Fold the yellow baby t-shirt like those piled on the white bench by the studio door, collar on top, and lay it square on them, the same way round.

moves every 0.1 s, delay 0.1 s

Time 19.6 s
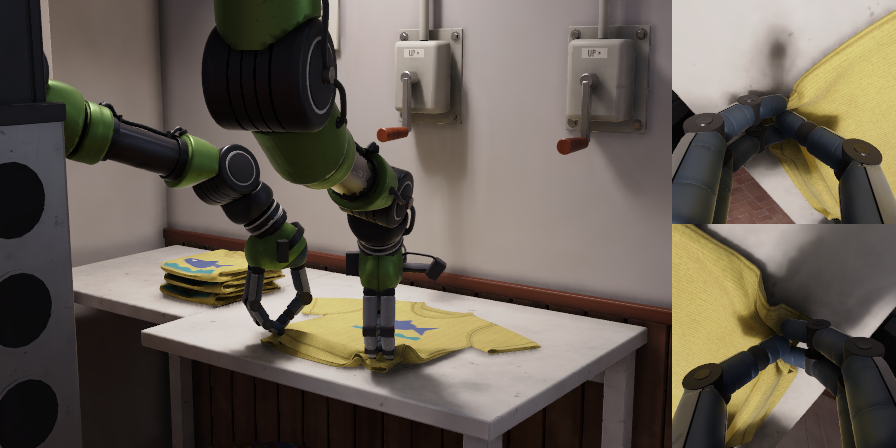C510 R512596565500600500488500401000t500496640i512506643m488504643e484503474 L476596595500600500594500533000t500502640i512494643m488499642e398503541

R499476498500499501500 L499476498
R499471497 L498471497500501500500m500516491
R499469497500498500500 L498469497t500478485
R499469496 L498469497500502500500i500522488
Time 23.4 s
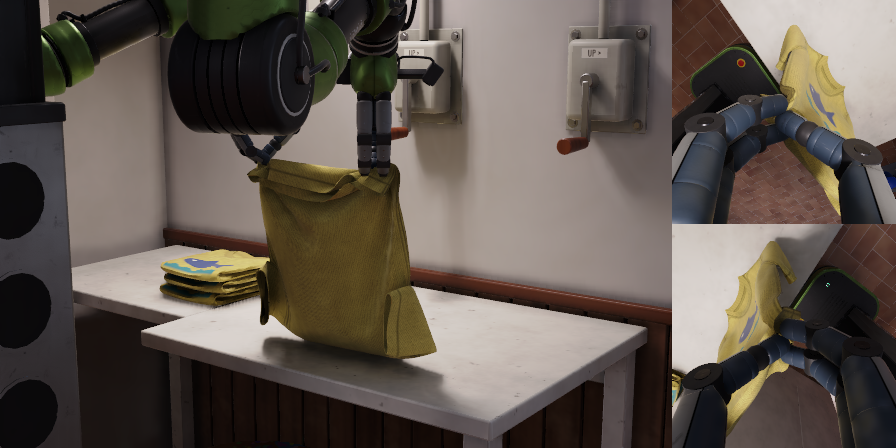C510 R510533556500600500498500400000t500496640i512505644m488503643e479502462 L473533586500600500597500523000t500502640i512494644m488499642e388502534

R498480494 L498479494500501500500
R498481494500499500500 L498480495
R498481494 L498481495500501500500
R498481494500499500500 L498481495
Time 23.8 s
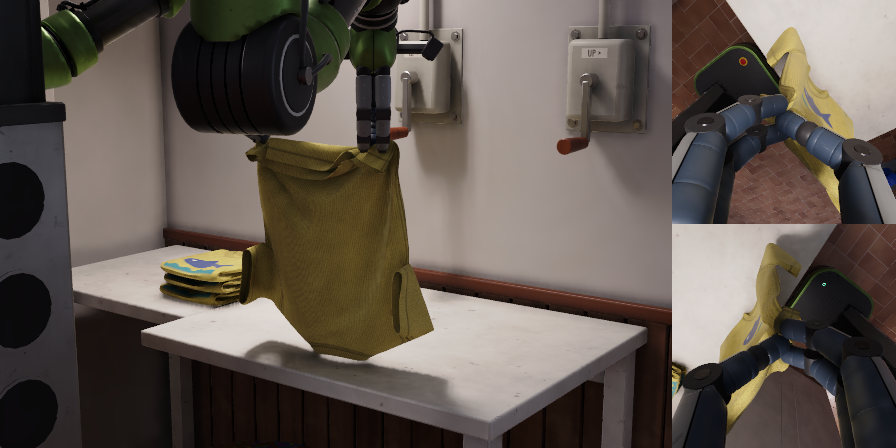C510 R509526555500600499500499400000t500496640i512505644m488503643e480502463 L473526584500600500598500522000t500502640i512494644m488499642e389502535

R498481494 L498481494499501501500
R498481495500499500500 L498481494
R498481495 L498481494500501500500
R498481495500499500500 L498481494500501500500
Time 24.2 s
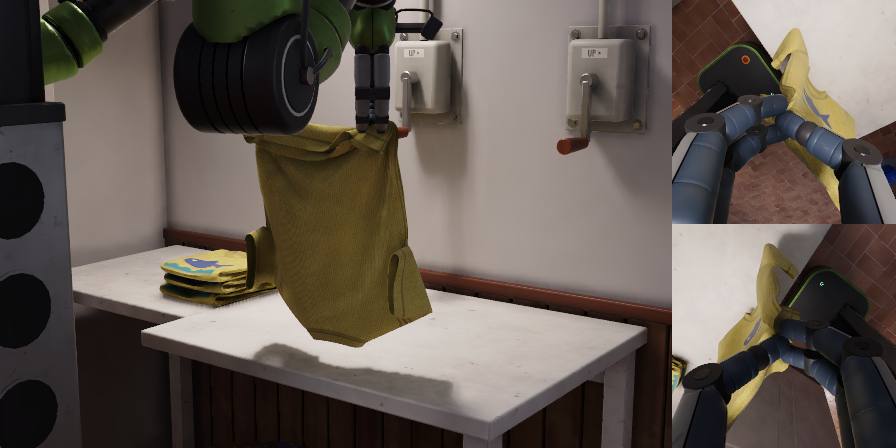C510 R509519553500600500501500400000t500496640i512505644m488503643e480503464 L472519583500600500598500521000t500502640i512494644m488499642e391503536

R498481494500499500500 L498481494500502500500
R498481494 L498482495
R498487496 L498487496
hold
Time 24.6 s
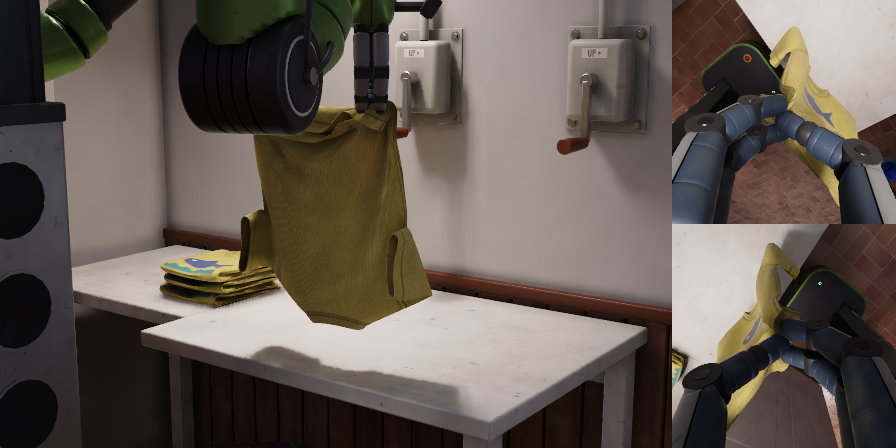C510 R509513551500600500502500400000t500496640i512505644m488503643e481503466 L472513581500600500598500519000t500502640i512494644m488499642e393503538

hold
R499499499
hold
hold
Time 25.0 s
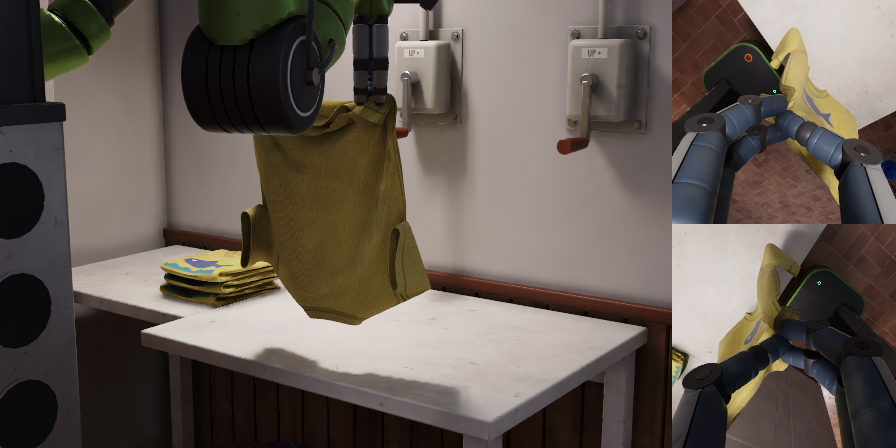C510 R508511551500600500502500400000t500496640i512505644m488503643e481503467 L472511581500600500598501519000t500502640i512494644m488499642e394503538

hold
hold
hold
hold
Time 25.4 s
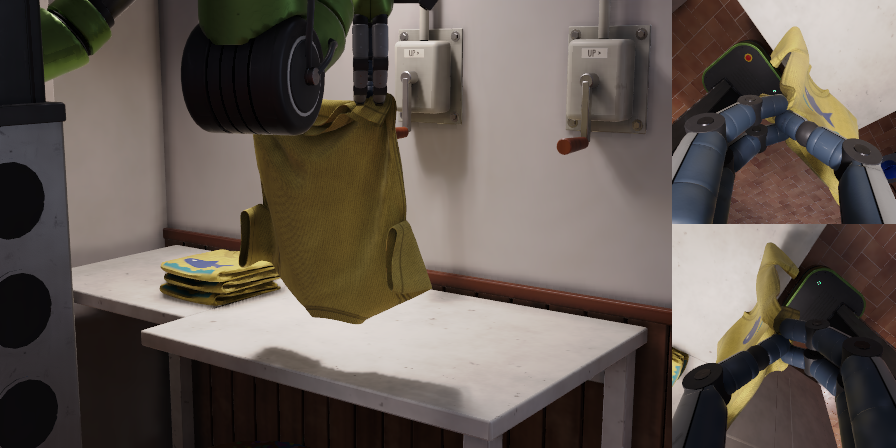C510 R508511551500600500502500400000t500496640i512505644m488503643e481503467 L472511581500600500598501519000t500502640i512494644m488499642e394503538

hold
hold
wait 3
R495502493500499500500 L495502493
R491505487 L490505487
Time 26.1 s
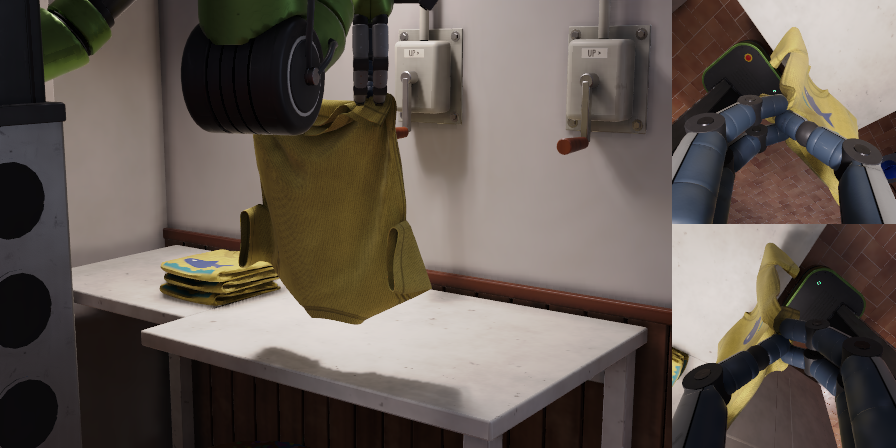C510 R508511551500600500502500400000t500496640i512505644m488503643e481503467 L472511581500600500598501519000t500502640i512494644m488499642e394503538

R487508482 L486508482
R485509480501499500500 L484509480501501499500
R484510479 L484509480
R485510480500499500500 L485509481
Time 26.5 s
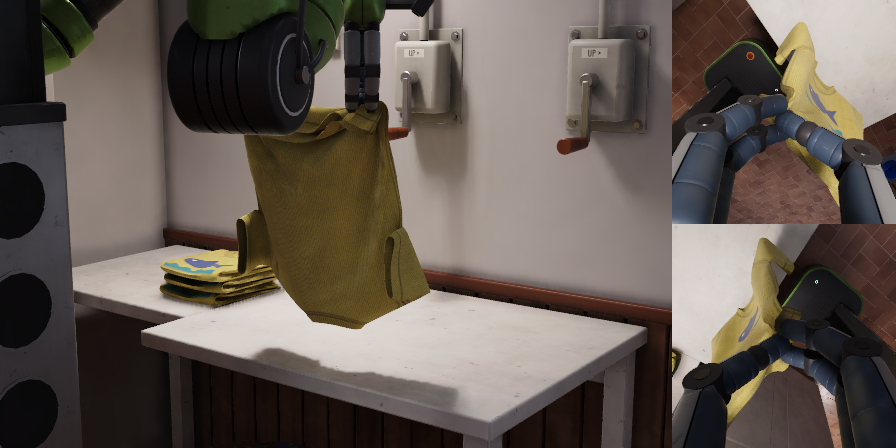C510 R505514546500600500503500400000t500496640i512505644m488503643e479502460 L468514576500600500598500519000t500502640i512494644m488499642e388502534

R487511483500499500500 L487511484
R490513487 L490513487500501500500
R492514489500499500500 L491514489
R492514490500499500500 L492515490
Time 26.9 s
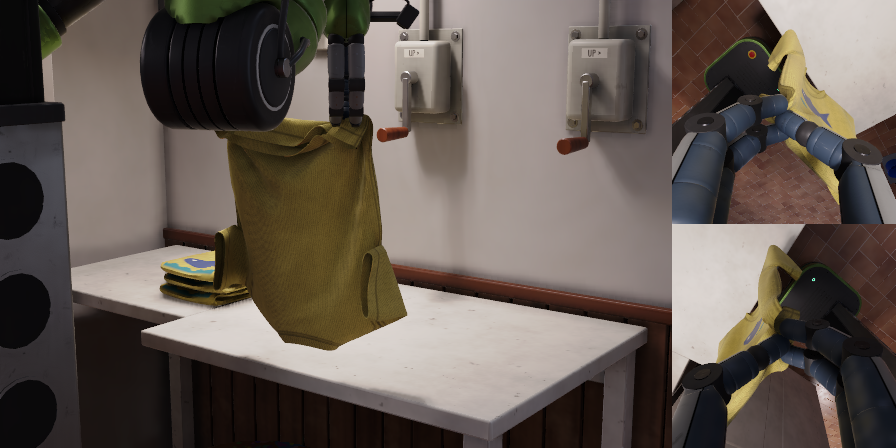C510 R501518541500600500504500400000t500496640i512505644m488503643e476500450 L464517570500600500598499518000t500502640i512494644m488499642e379501530

R491515490 L491515490500501500500
R492514490500499500500 L492515490
R494514493 L494513493500501500500
R497512495500499500500 L497512496
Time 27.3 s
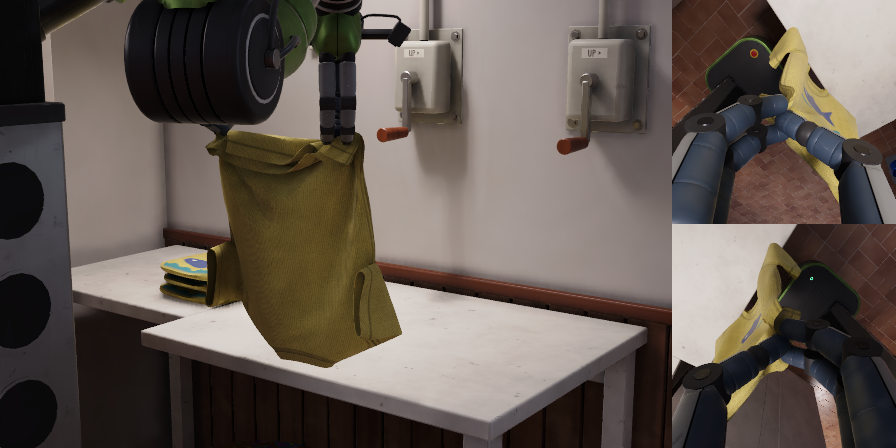C510 R498522538500600500505500400000t500496640i512505644m488503643e474498444 L461522567500600500599500517000t500502640i512494644m488499642e372499527

R499512499 L498511499
R500511500 L500511500
R500511500 L500511500
R500511500 L500511500
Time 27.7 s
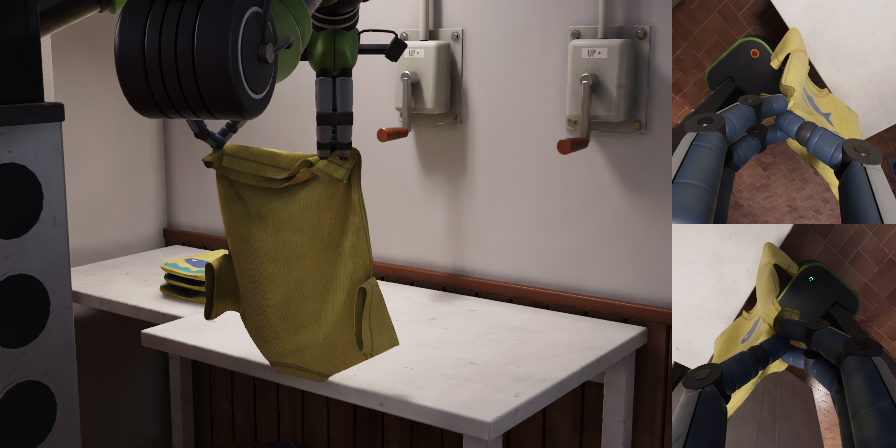C510 R498527537500600500506500400000t500496640i512505644m488503643e473497441 L460526566500600500599500516000t500502640i512494644m488499642e370498526

R503508504500501500500 L503508504
R507505509 L507505509500499500500
R511502513500502500500 L511503514500498500500
R513502515500502500500 L513502516
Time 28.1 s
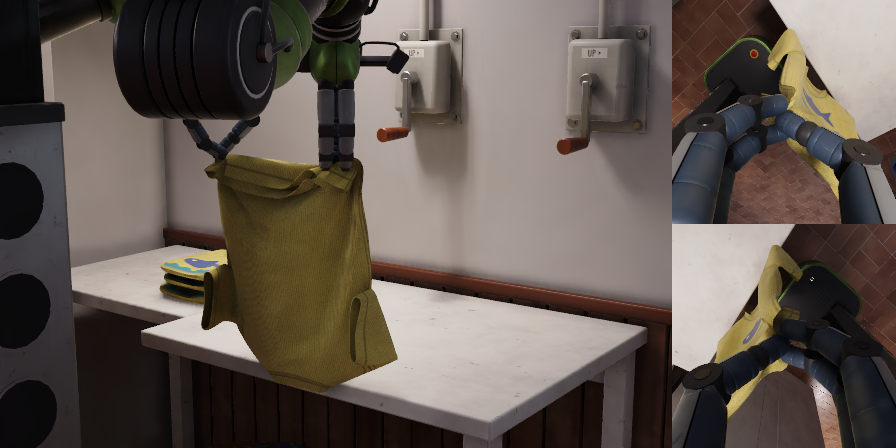C510 R498530538500600500505500400000t500496640i512505644m488503643e473498442 L461530567500600500599500516000t500502640i512494644m488499642e371498526

R513501516 L513502516500498500500
R513502516500502499500 L513501515501498500500
R513502516 L513502516501498500500
R514503517500502499500 L514503517501498500500
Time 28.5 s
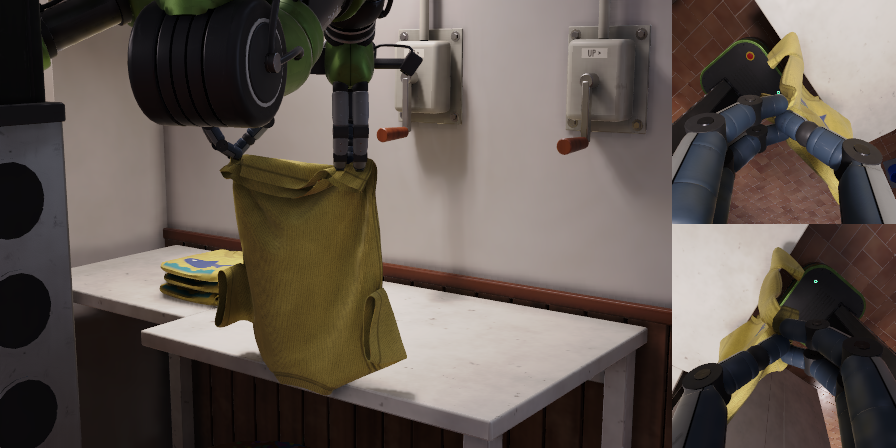C510 R503530543500600500503500400000t500496640i512505644m488503643e475500448 L466530573500600500598500519000t500502640i512494644m488499642e377500528

R514504518501502500500 L514504518500498500500
R515504519501502500500 L515504518500498500500
R516505519500502500500 L515504519500498500500
R516505519500502500500 L515505518500498500500
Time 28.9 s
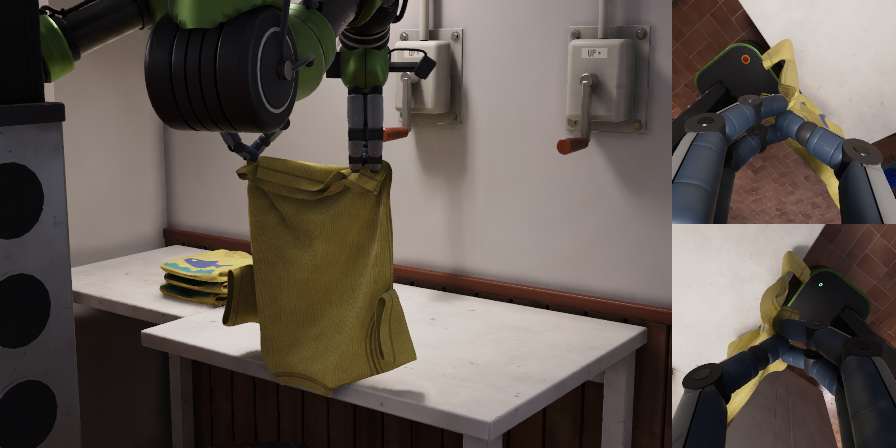C510 R507532549500600500501500400000t500496640i512505644m488503643e477501455 L470532579500600500598500521000t500502640i512494644m488499642e383501532

R514507517500502500500 L514507518500498499500
R513510516500502500500 L514510517500498499500
R513512515500502499500 L513513516501498500500
R513513515501502499500 L512513515501498500500
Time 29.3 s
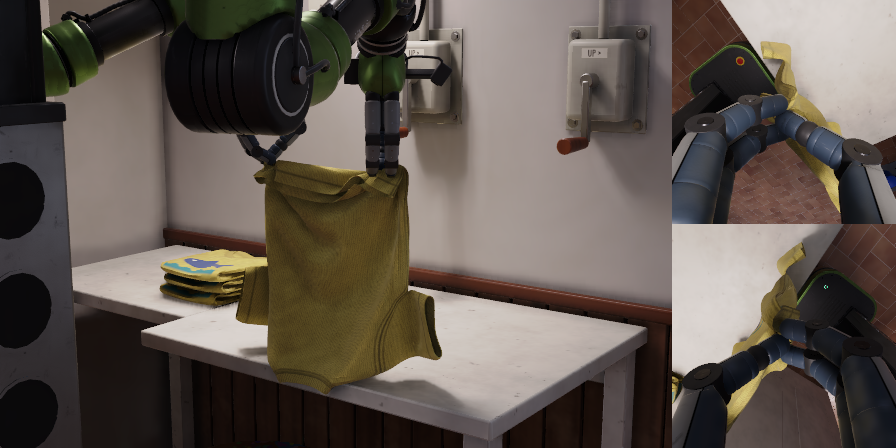C510 R513534555500600500499500400000t500496640i512505644m488503643e479502462 L476534585500600500597500523000t500502640i512494644m488499642e389502535

R512514515501502500500 L512514515501498500500
R512514515501502500500 L512513515500498500500
R512514515500502500500 L512514515500498500500
R513513515 L513514516
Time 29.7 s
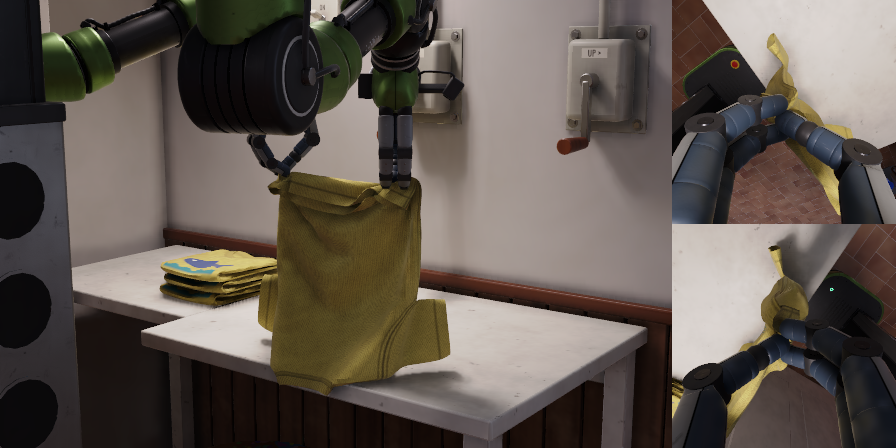C510 R517539561500600500497500400000t500496640i512505644m488503643e481503467 L480539591500600500597500525000t500502640i512494644m488499642e394503538

R513513516500502499500 L513514515500498499500
R513513515 L513513515
R512514515500502500500 L512514514501498500500
R511515514500502500500 L511514514501498500500
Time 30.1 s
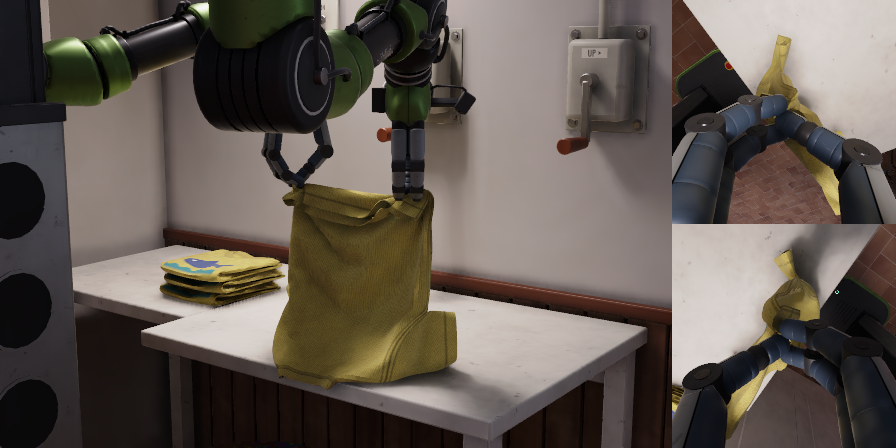C510 R522544566500600500494500400000t500496640i512505644m488503643e484503472 L485544596500600500596500527000t500502640i512494644m488499642e399503541

R511515514501502500500 L511515514501498500500
R511515513501502500500 L511515514500498500500
R511515514501502500500 L511515514500498500500
R511515514500502500500 L511515514500498500500
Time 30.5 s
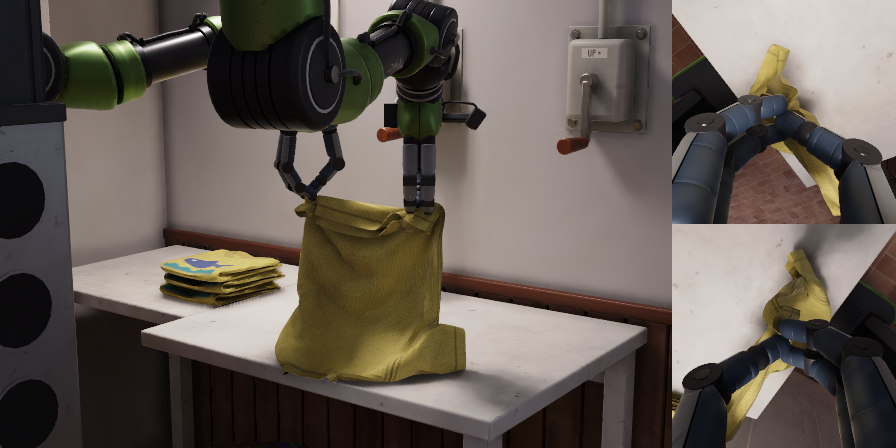C510 R526549571500600500492500400000t500496640i512505644m488503643e486503477 L489549601500600500596500529000t500502640i512494644m488499642e403503544

R511515514500502499500 L511515514500498499500
R511515513500502499500 L511516514501498499500
R511515513500502500500 L511515513501498500500
R511515513500502500500 L511515513501498500500
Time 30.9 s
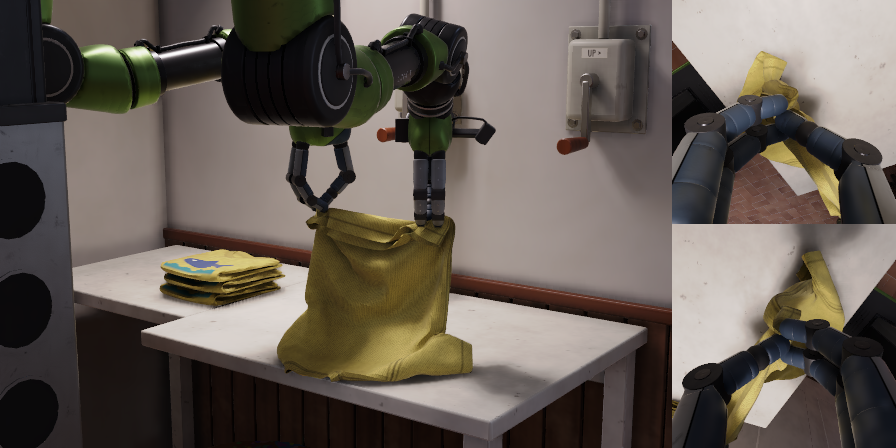C510 R529555576500600500490500400000t500496640i512505644m488503643e488502482 L492554606500600500595500532000t500502640i512494644m488499642e407502548

R511515514500502500500 L511515513500498500500
R511514513501502499500 L510515513500498500500
R508510509 L507510509
hold
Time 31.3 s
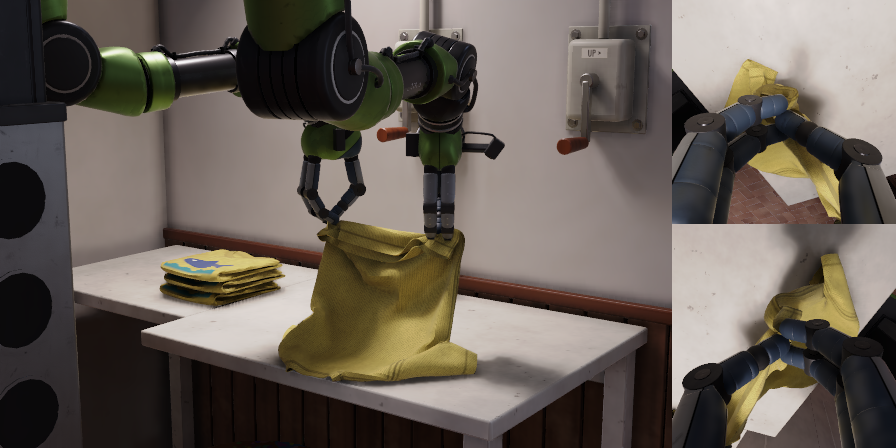C510 R533560581500600500488500401000t500496640i512505644m488503643e491501487 L496560611500600500594500534000t500502640i512494644m488499642e412501551

R500501501500501500500
R499499499
hold
hold
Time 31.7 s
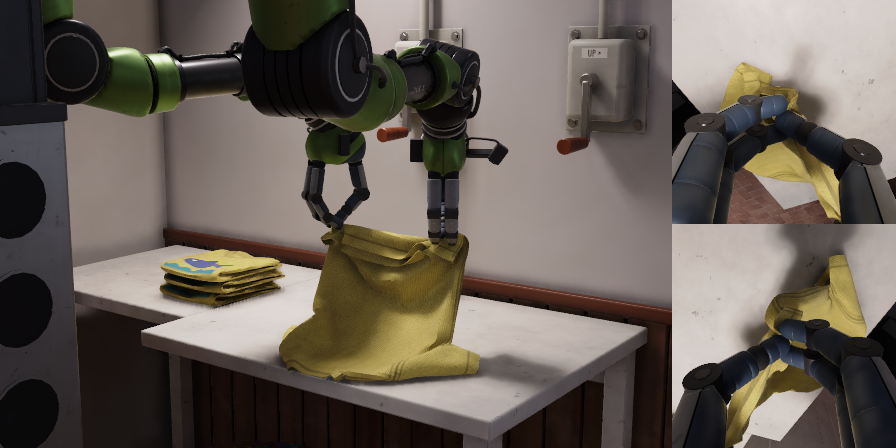C510 R534561582500600500487500401000t500496640i512505644m488503643e492501488 L497561612500600501594500534000t500502640i512494644m488499642e413501552

hold
hold
hold
hold
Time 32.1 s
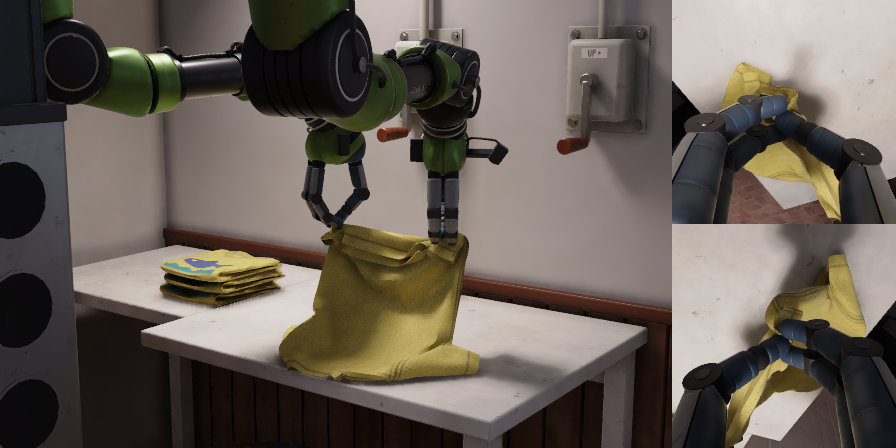C510 R534561582500600500487500401000t500496640i512505644m488503643e492501488 L497561612500600501594500534000t500502640i512494644m488499642e413501552

Re501505501 Le501505501
Re501508501 Le501508501
Re501512501 L499499500e501512501
Re501513501 L500498500e501513501
Re501516501 Le501516501
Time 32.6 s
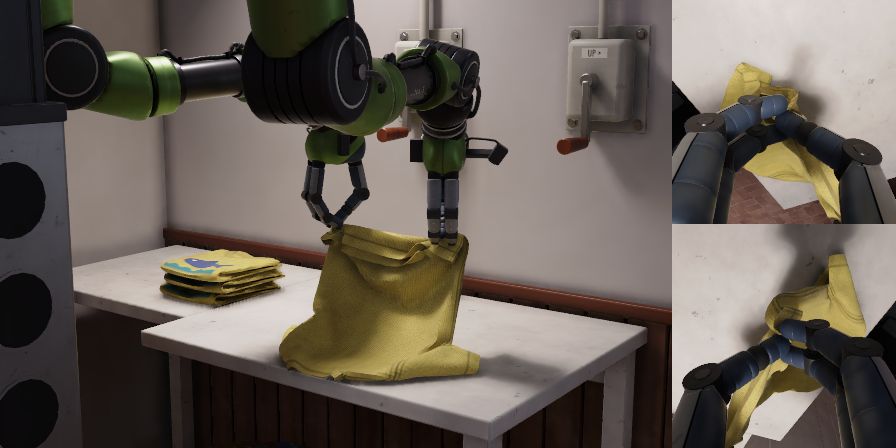C510 R534561582500600500487500401000t500496640i512505644m488503643e492503488 L497561612500600501594500534000t500502640i512494644m488499642e413503552

R499498499e501518502 Le501518501
Re501520502 Le501520501
Re501522503 Le502522502
Re502523503 Le502523502
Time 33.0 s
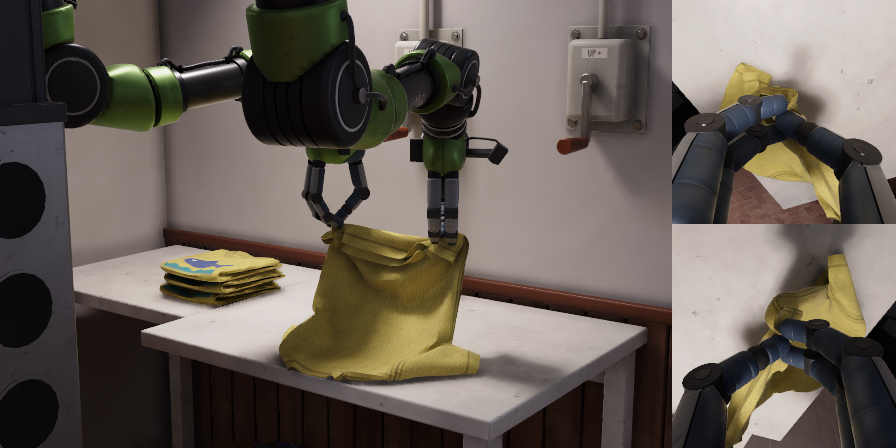C510 R534561582500600500487500401000t500496640i512505644m488503643e492509488 L497561612500600501594500534000t500502640i512494644m488499642e413509552

Re502524504 Le503524503
Re503525505 Le503525503
Re503526505 Le504526503
Re503526506 Le505526504
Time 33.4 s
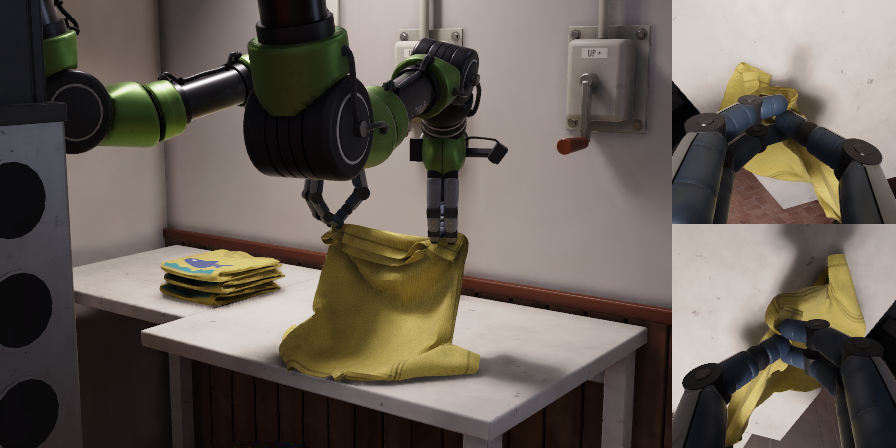C510 R534561582500600500487500401000t500496640i512505644m488503643e492517489 L497561612500600501594500534000t500502640i512494644m488499642e413517553

Re504526506 Le505526504
Re504525507 Le506526505
Re504525508 Le506525505
Re504525508 Le507525505
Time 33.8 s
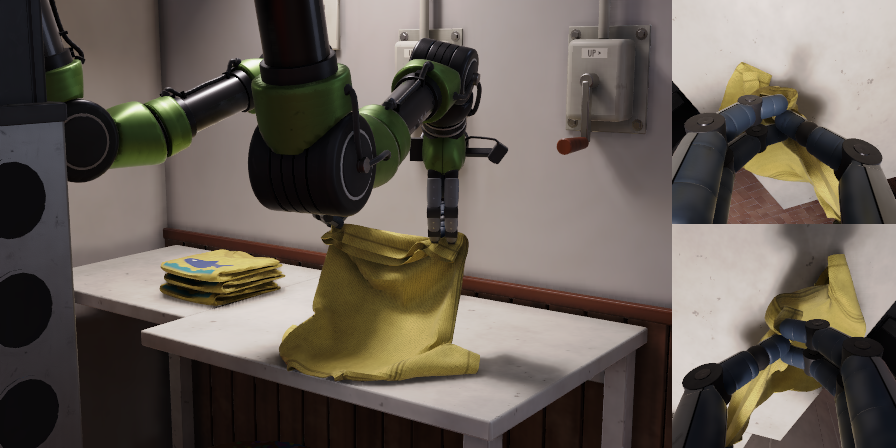C510 R534561582500600500487500401000t500496640i512505644m488503643e493526490 L497561612500600501594500534000t500502640i512494644m488499642e415525554

Re505525509 Le507525506
Re505525509 Le508525506
Re505524510 Le508525506
Re506524510 Le508524507
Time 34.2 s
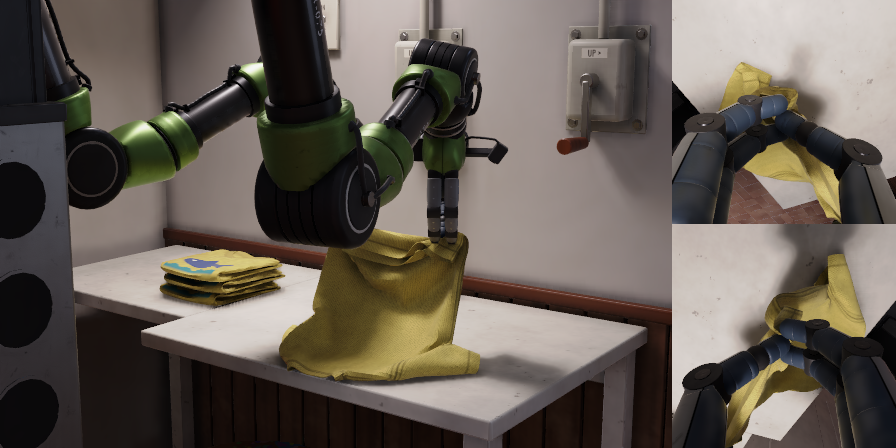C510 R534561582500600500487500401000t500496640i512505644m488503643e494534492 L497561612500600501594500534000t500502640i512494644m488499642e417534555

Re506523511 Le509524507
R500500500e506521510 L499500499e508521507
Re505518509 Le507518506
Re504514508 Le506514505
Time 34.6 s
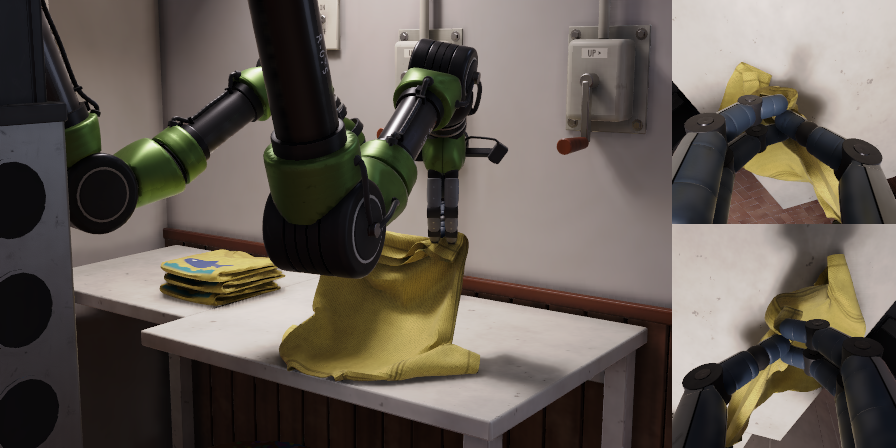C510 R534561582500600500487500401000t500496640i512505644m488503643e496542495 L497561612500600501594500534000t500502640i512494644m488499642e419542557

Re504512506 Le506512505
hold
R499500499e502507504 Le504507503
R499500499e502505503
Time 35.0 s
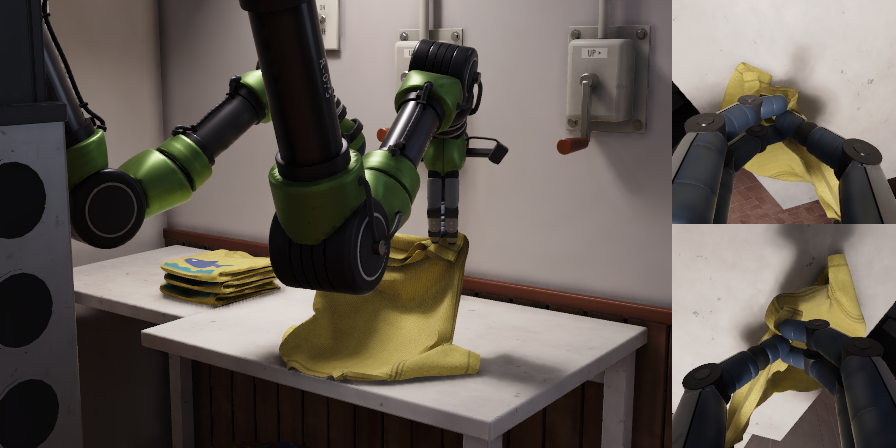C510 R534561582500600500487500401000t500496640i512505644m488503643e497546497 L497561612500600501594500534000t500502640i512494644m488499642e421546559

hold
hold
hold
hold
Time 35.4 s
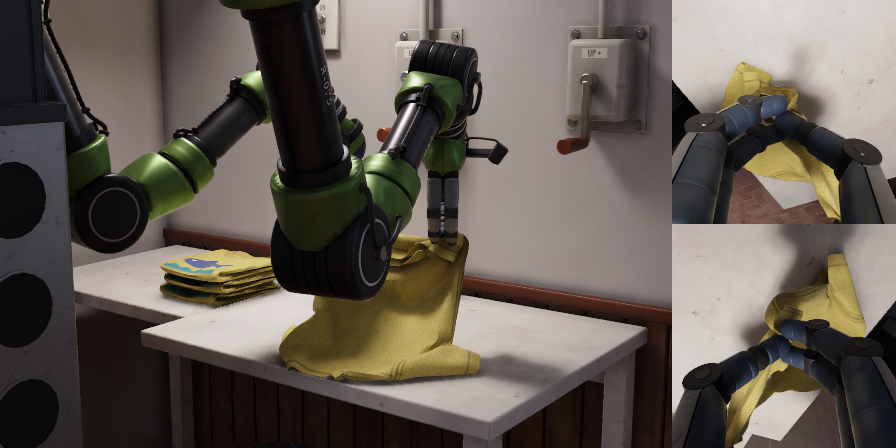C510 R534561582500600500487500401000t500496640i512505644m488503643e497548498 L497561612500600501594500534000t500502640i512494644m488499642e422548559

hold
R500501500 L500501500500499500500
R505505505500501500500 L504505506
R510509511500502500500 L510510512500498500500
R514513516500503500500 L514513516500497499500
R515514518500503500500 L515515518499497499500
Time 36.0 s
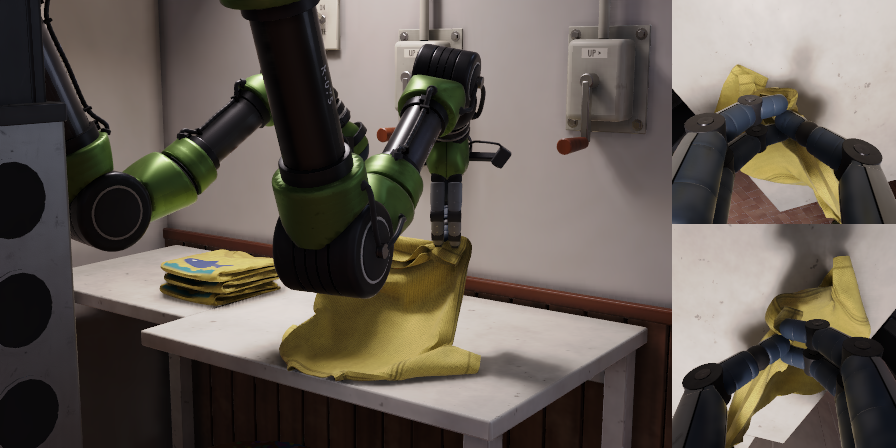C510 R536563585500600500485500401000t500496640i512505644m488503643e498547499 L499563615500600500593500536000t500502640i512494644m488499642e422547560

R515515518500503500500 L515515518500497499500
R515514518501503500500 L515515518500497500500
R513515516 L513515516500497500500
R512515514501502499500 L512515514
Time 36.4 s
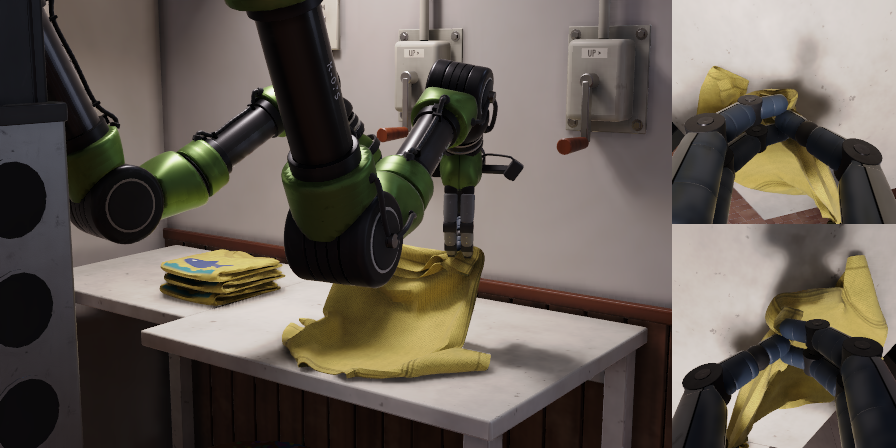C510 R542568591499600500482500402000t500496640i512505644m488503643e500546503 L505568621500600500592500539000t500502640i512494644m488499642e426545563

R510516512500502499500 L510516513500498500500
R510516512 L510516512501498500500
R510516512500502500500 L509515512501498499500
R510515512 L509515512501498499500
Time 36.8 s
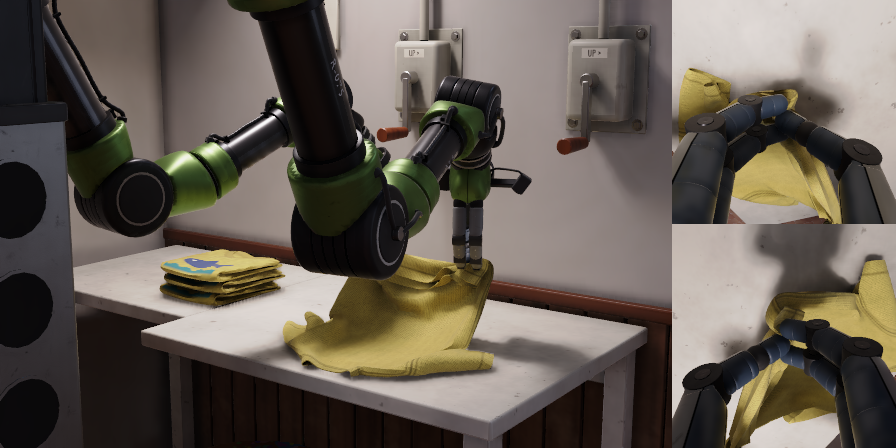C510 R545574596500600500480500402000t500496640i512505644m488503643e502544506 L508574626500600499591500541000t500502640i512494644m488499642e428544566

R510516512501502500500 L509516512500498500500
R509516512501502500500 L510516512500498500500
R509516512t500523485 L510515512
R509515511500502500500 L509515511500498500500
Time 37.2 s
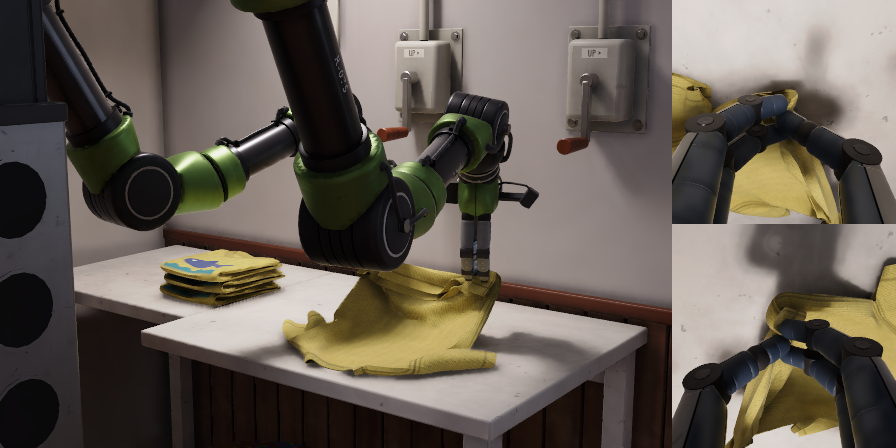C510 R549579600500600500478500402000t500496640i512505644m488503643e504543508 L512579630500600499590500543000t500502640i512494644m488499642e430542568

R508515509 L508515510
R507514508500502499500 L507514508
R506514507 L505514507501499499500
R505513506 L505513506
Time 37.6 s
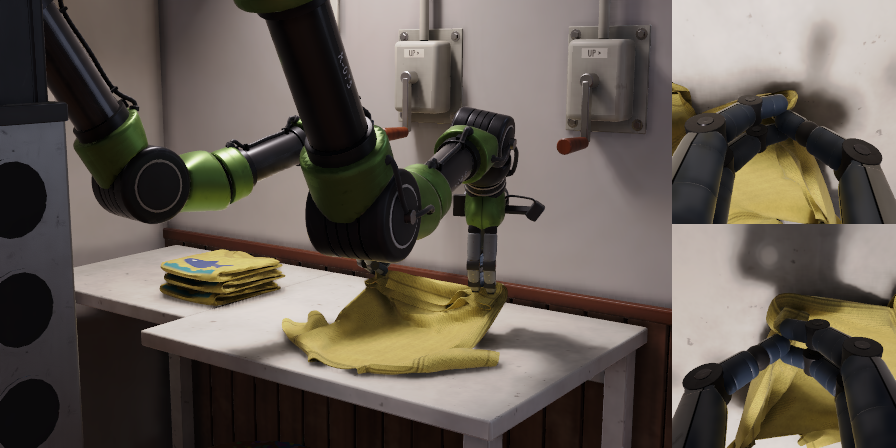C510 R552585603500600500476500403000t500496640i512505644m488503643e506541511 L515585633500600499589501545000t500502640i512494644m488499642e433540570

R505513506 L505513506
R505513506 L505513506
R505513506501501500500 L505514507500499500500
R505514506 L504514506
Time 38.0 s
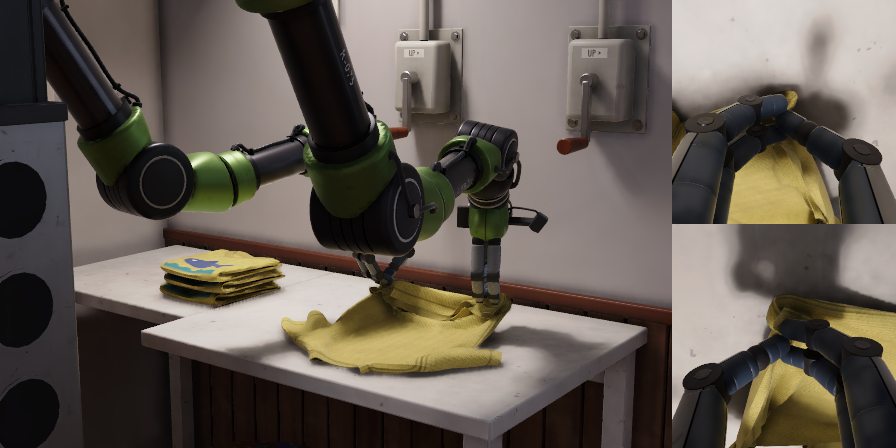C510 R554589606500600500476500403000t500496640i512505644m488503643e507540513 L517589636500600500589500545000t500502640i512494644m488499642e434539571

R505513506 L505513506
R505512506 L505512506
R503508504 L503508504
hold
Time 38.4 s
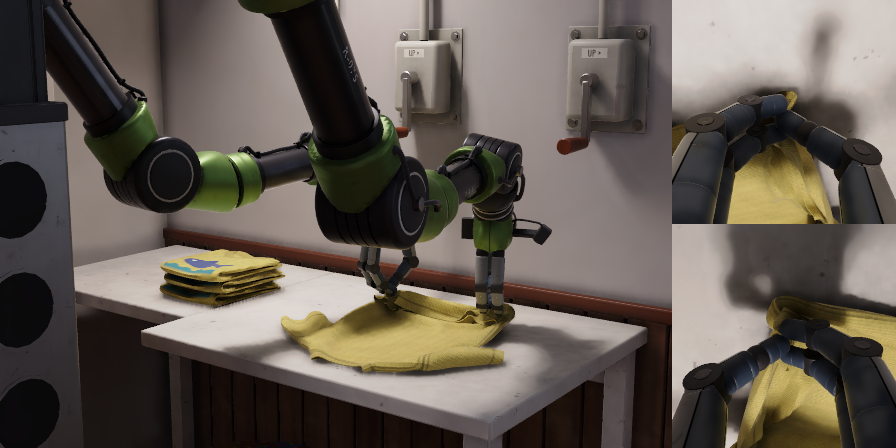C510 R555594608500600500475500403000t500496640i512505644m488503643e508538515 L518594638500600500589500546000t500502640i512494644m488499642e436537573

hold
hold
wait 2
R500499500t500519489i500482491m500485492 L501500500t500480487i500520490m500514492
R501499502t500517490i500484492m500487493 L502500501t500492496i500509496m500504498
